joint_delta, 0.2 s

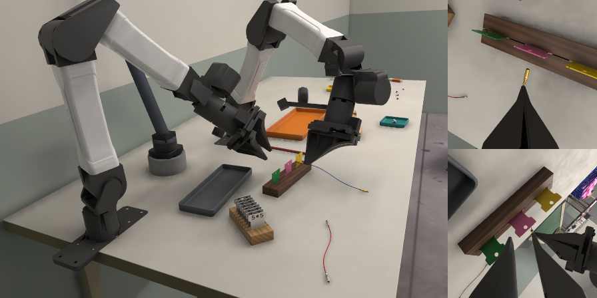R joints 67 -3 135 5 126 76, 271 28 71, 76 28 -59, 14 81 57, 22. L joints 27 32 83 59 64 22, 368 43 60, -11 -44 -89, 9 89 -45, 0. Camera 589 -733 409, -46 81 -37, 88 47 -7

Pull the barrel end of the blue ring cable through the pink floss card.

hold
